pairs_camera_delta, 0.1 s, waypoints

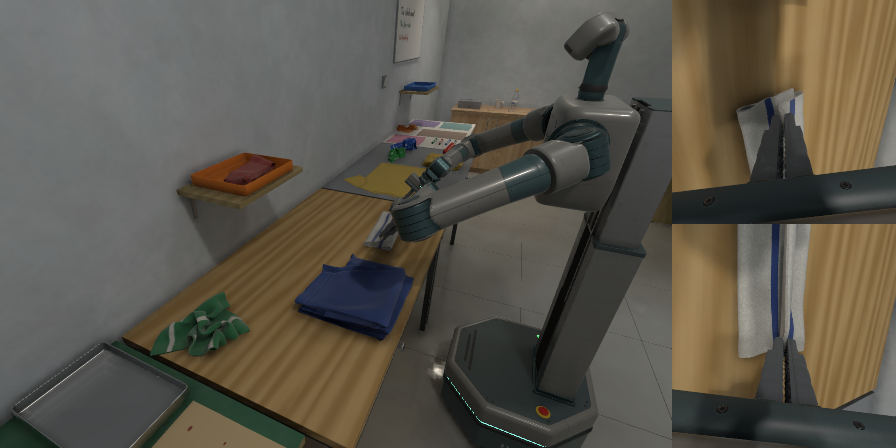R 271 -66 1526, -59 64 49, -71 -70 5, 4. L 184 43 1328, -51 54 67, -77 -63 -9, 4. Base. Camera 1479, -1 -88 -48

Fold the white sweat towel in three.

R: position x=+9 y=+13 z=-3 rotation rx=+0.8 ry=-1.1 rz=+2.8 grip=-2 | L: position x=+11 y=+13 z=+2 rotation rx=+1.2 ry=-1.9 rz=+2.5 grip=-3 | base forward=+0 left=-1 turn_left=+0.0
